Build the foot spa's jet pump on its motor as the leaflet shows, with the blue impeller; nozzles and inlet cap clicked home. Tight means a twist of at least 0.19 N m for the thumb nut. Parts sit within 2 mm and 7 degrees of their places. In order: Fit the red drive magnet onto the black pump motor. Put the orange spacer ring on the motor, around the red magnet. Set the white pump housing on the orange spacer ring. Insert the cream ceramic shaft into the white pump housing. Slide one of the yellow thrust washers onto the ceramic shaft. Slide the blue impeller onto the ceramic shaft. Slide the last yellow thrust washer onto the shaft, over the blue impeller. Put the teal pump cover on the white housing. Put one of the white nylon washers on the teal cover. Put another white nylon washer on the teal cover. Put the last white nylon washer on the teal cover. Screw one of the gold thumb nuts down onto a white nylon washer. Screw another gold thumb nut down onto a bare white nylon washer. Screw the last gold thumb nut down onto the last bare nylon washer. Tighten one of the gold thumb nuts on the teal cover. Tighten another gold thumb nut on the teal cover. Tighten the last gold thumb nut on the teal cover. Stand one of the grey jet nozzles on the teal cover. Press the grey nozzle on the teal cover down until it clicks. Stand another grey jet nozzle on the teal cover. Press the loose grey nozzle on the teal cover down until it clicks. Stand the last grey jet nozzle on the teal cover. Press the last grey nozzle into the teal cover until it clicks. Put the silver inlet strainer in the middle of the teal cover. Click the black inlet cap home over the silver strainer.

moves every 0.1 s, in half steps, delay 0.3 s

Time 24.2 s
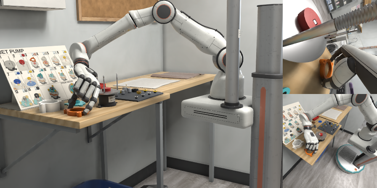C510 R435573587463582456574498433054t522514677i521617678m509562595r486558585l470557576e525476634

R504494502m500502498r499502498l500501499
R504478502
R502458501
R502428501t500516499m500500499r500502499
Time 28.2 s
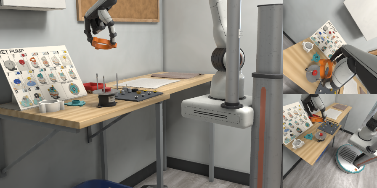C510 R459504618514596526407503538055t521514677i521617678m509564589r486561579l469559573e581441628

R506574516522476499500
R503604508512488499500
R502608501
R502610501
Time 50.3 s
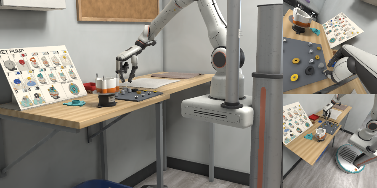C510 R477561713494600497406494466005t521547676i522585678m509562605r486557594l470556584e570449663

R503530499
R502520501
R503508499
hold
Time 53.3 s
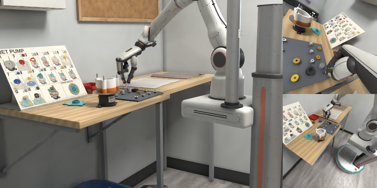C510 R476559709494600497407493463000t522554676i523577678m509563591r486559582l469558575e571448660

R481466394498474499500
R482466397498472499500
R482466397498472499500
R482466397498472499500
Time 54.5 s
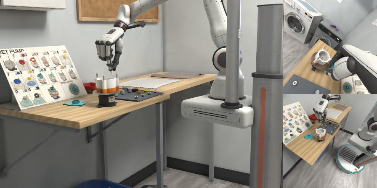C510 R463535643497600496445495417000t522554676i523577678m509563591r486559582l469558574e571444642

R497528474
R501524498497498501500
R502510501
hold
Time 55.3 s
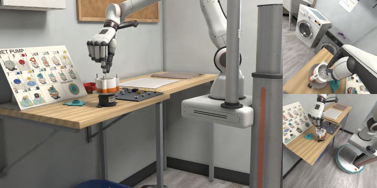C510 R460537627498600494458494409000t522554676i523577678m509563591r486559582l469558574e567445640

R504498502
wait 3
R500514500
R500528500498500499500
R500532500
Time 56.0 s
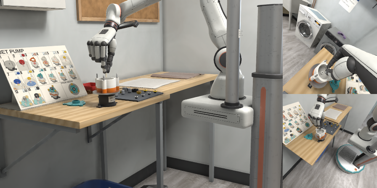C510 R460537627498600494458494409000t522554676i523577678m509563591r486559582l469558574e567445640

R502526501
R504516500
hold
hold
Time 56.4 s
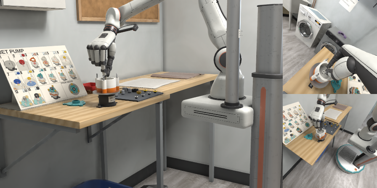C510 R459543627498600493458493409000t522554676i523577678m509563591r486559582l469558574e564446641

hold
R502498501
hold
hold
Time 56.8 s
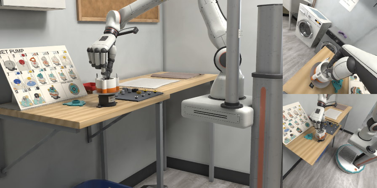C510 R459544627498600494458493409000t522554676i523577678m509563591r486559582l469558575e564446641

R503502499
R503506499
R502506501
R502506501
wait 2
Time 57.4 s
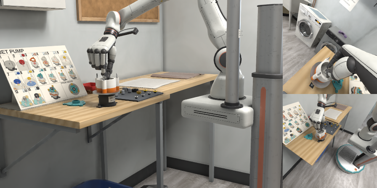C510 R460546627498600494458493409000t522554676i523577678m509563591r486559582l469558575e563447641

R502498501502502501500
hold
R503496499500500500500
hold
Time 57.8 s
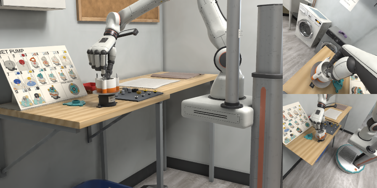C510 R459546627498600494457494410000t522554676i523577678m509563591r486559582l469558574e564447641

hold
Rt500504499i501496499
Rt500501500i500499500
R504498502t500499500i500501500
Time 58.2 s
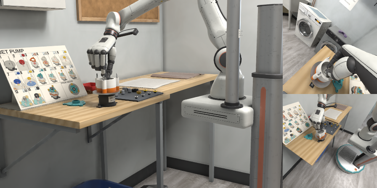C510 R459546627498600494457494410000t522554676i523577678m509563591r486559582l469558574e564447641

Rt500499500
Rt500498500i499502500
Rt500498500i499503500
Rt500496500i499506500m500500502r500499502l500499502
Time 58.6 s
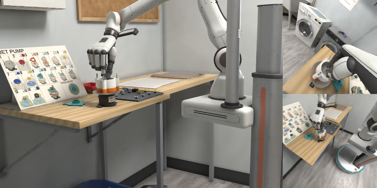C510 R460546627498600494457494410000t521553677i523578679m509563591r486559582l469558574e564447641

Rt500497500m500500503r500498506l500500504
Rm500496506r500499506l500499505
Rm500496507r500500505l500500504
Rm500498506r500501504
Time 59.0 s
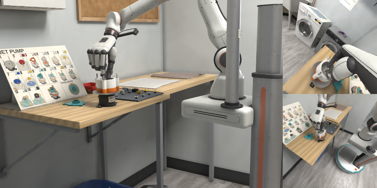C510 R460546627498600494457494410003t521549677i522583678m509563593r486558585l469558577e564447641

Rr500500503l500500502
R504498502m500501503r500500503l501500502
hold
Rm500501502r500499502l501499501
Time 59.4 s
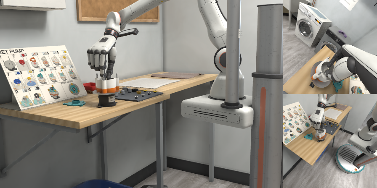C510 R460546627498600494457494410002t521549677i522585679m509559601r486558591l469557581e564447641

R502486501m499501502l500499501
R502472501l500499501
R502456501m500501502l501499501
R504450500l501499501
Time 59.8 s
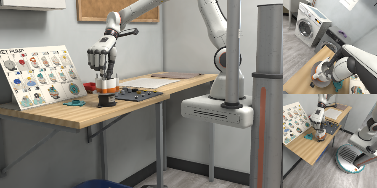C510 R460545627498600494458494410003t521549677i522585679m509561604r486557594l469557583e564446641

R503454499
R502466501
R502482501
R502492501
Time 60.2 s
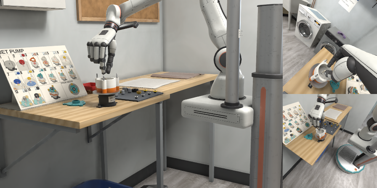C510 R460536627498600494458494410003t521549677i522585679m509562605r486557594l470555584e567445640

hold
hold
Rt500498500i500503500
Rt500485503i499519503
Rt500463504i498541503
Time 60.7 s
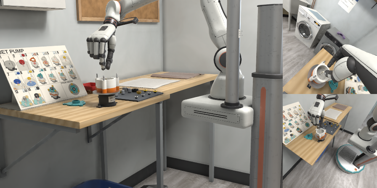C510 R460533627498600494458494410003t521549677i522585679m509562605r486557594l470555584e567445640

Rt501452500i499551498
Rt501455495i501541494
Rt500472495i501522495
hold
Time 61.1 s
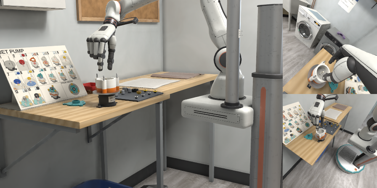C510 R460533627498600494458494410060t521512680i520627681m509562606r486557594l470555584e567445640

hold
hold
R507496508500502500500t500505501i500495501
R511496514t500510501i500489502
R512494517500504500500t500514501i500489501
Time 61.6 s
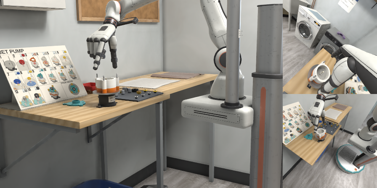C510 R460533627498600494458494410099t521485675i521649676m509562606r486557594l470555584e567445640

R512496517t500513500i500488500
R515500520500504500500t500512500i500488500
R517508526500506500500t500512500i500488500
R521512530500508500500t500513500i500487500
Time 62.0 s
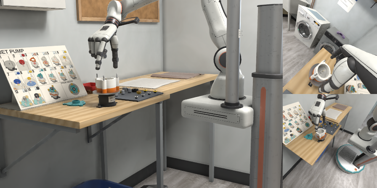C510 R461533630498600494455494411079t522498677i522636678m509562606r486557594l470555584e569445641

R522516533501508498500t500511500i500488500
R521516534503508499500t500509498i500488492
R523516535502508501500t500508493i500488485
R523516535500508500500t501510485i502489481
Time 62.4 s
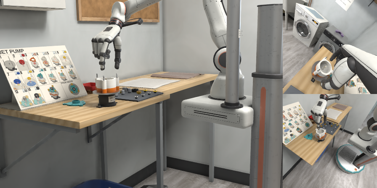C510 R465535636498600494451494413055t521514677i522619678m509562606r486557594l470555584e572444641

R524516533501508498500t500507487i502490488
R523518535503508499500t500503492i502490495
R521516534502508501500t501506492i501491499
R521518534500508500500t502511493
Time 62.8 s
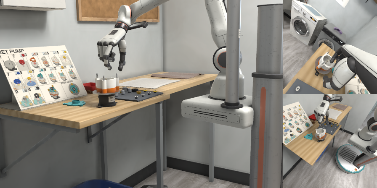C510 R469539643498600494446494416032t522528665i523601659m509562606r486557594l470555584e575443642

R523518535501508498500t502510495i501496499
R523518535503508499500t501507499i500498500
R522516533502508501500i500499500
R524516533500508500500
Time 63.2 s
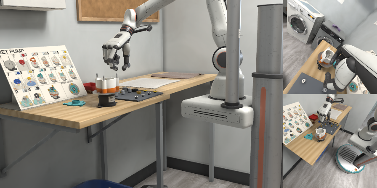C510 R474544651498600495440494420018t524537655i524591657m509562605r486557594l470555584e577443643

R521516534501508498500t500502500
R521516534503508499500t500501499i500496499m500500499r500500499
R523516535503508499500t500501500i500499500m499500500r500501500
R524516533501508498500t500501500r500500501
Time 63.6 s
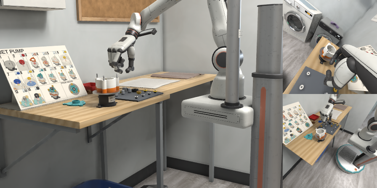C510 R479548658497600495435494424012t524542655i525590657m509562605r486557594l470555584e579442644

R522518533500508500500m500500501r500500501
R521518534502508501500i500501500
R521518534503508499500
R521518534503508499500
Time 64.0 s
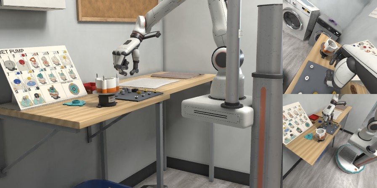C510 R483552666498600496431495428010t524543655i525589657m508561605r486557594l470555584e580442645

R523518535501508498500
R522516533501508498500
R521516534503508499500
R522516533502508501500
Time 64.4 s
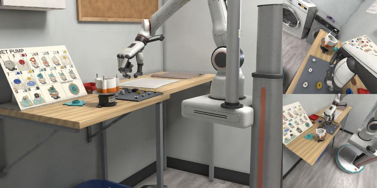C510 R487556673497600496426496433010t524544655i525590657m509561606r486557594l470555584e580442647

R522518533500508500500
R521518534501508498500
R521518534503508499500
R524518533503508499500
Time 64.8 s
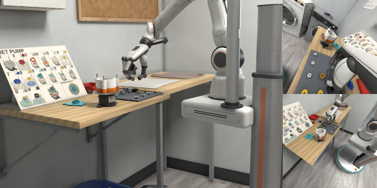C510 R492560681497600497422496438010t524544655i525590657m509561606r486557594l470555584e580443649

R522516533500508500500
R520516532500508500500
R520516532503506499500
R518516524503504499500
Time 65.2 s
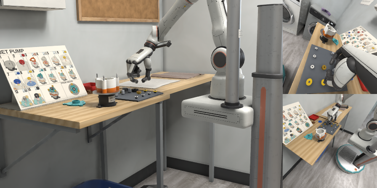C510 R497564689498600497418497443010t524544655i525590657m509561606r486557594l470555584e580443652

R512514517503504499500
R507514512501504498500
R507514510
R506512507502502501500
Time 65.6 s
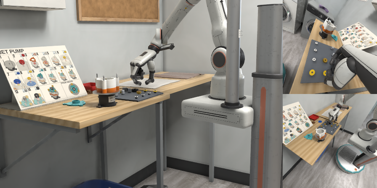C510 R500568695498600498416497446010t524544655i525590657m509561606r486557594l470555584e580444654

R505508504
R504502502
R502500501500500500500
hold
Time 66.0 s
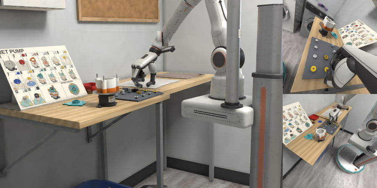C510 R501571697498600498415497448010t524544655i525590657m509561606r486557594l470555584e579445656

R503500499
hold
hold
hold
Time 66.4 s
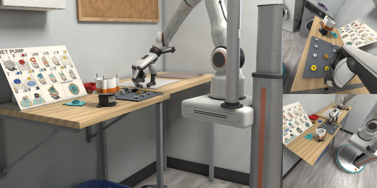C510 R502572697498600498415497448010t524544655i525590657m509561606r486557594l470555584e579445656

hold
hold
R501500498
hold
R501498498
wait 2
R502512501
R502524501
R503518499
hold
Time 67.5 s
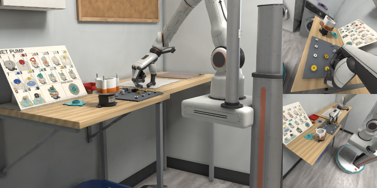C510 R502572697498600498415497448010t524544655i525590657m509561606r486557594l470555584e578445657

hold
hold
Rt500503500i500497500
Rt500505500i500495500
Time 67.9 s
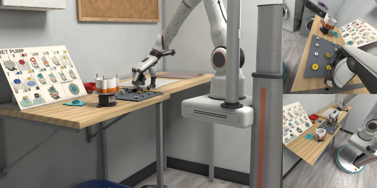C510 R502575697498600498415497448010t524544655i525590657m509561606r486557594l470555584e577446658

Ri500495500
Rt500503500i501494500
Rt500502500i501494500
Rt500503500i501494500
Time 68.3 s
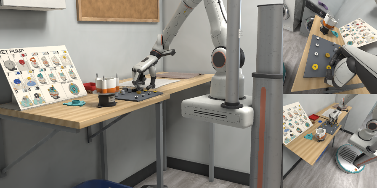C510 R502575697498600498415497448004t524548655i525586657m509561606r486557594l470555584e577445658

Rt500500499i500498498m500501499r500500499
Rt500503498i500496497m500500496r500500496l500501497
Rm500499495l501500496
Rt501505498i501495498m500500495r500500496l501501496
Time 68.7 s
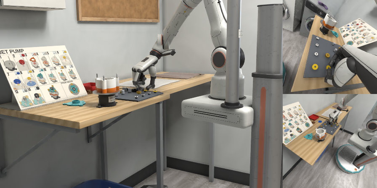C510 R502575697498600498415497448002t524548656i526582658m509561605r486557594l470555584e578445658

Rm500500495r500500496l501501496
Rm500500496r500500496
Rm500500496r500501496l500501497
Rm500500496r500501496l500501497
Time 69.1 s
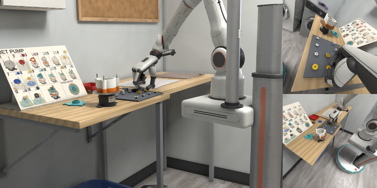C510 R502575697498600498415497448003t524548655i526582657m509562599r486557589l470557579e577445658

hold
Rm500501497r499501497l500501498
hold
Rm500502499r499502498
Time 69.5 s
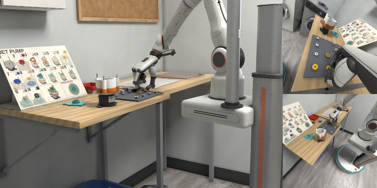C510 R502575697498600498415497448003t524548655i526582657m509561594r486558584l470558575e577445658

R500498500
R501486498
R499472493500498500500
R485460471500494500500
R468458445500488500500
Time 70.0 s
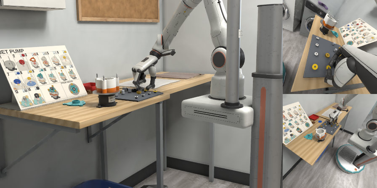C510 R502574697498600498415497448004t524548655i526582657m509564592r485560581l469559574e578445657

R456458429500484500500
R451458420500484500500
R450458417497484501500
R450458417497482501500
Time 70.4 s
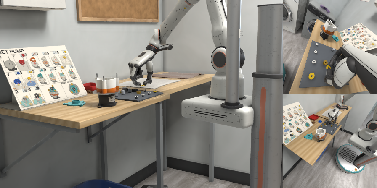C510 R495565686498600499419498441004t524548655i526582657m509564592r485560581l469559574e579443651

R451460415497482501500
R450460417497482501500
R451458415497482501500
R450458417499482502500
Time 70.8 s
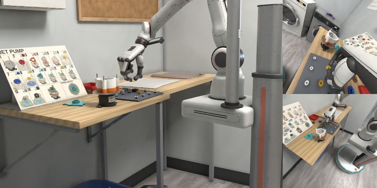C510 R484557668499600498427498431004t524548655i526582657m509564592r485560581l469559574e579442645

R452458418499484502500
R452460418496484503500
R450460417496482503500
R452464418497482501500
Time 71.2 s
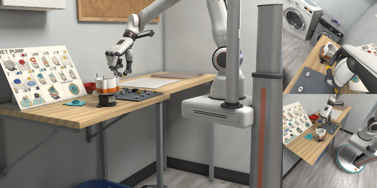C510 R473548650500600499437499422004t524548655i526582657m509564592r485560581l469559574e576443642

R454480423497484501500
R459502432497486501500
R477524460497492501500
R493534486
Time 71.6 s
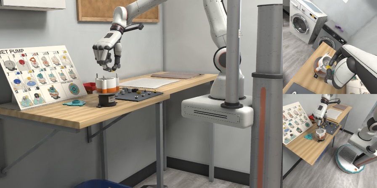C510 R462541632500600499449499414004t524548655i526582657m509564592r485560581l469559574e569445640

R502524501
R503510504498500504500
hold
hold
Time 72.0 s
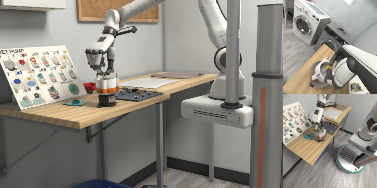C510 R458547626501600498452498412004t524548655i526582657m509564592r485560581l469559574e564446640

hold
hold
R504498502
hold
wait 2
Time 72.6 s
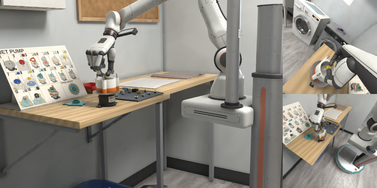C510 R458547627499600497452497412004t524548655i526582657m509564592r485560581l469559574e564446640

R502500501503500499500
R500502500504500500500
R501506498
R503508499
R502508501
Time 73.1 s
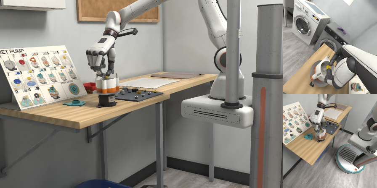C510 R458547627500600499452499412004t524548655i526582657m509564592r485560581l469559574e564446640

R502508501
R504506502
hold
hold
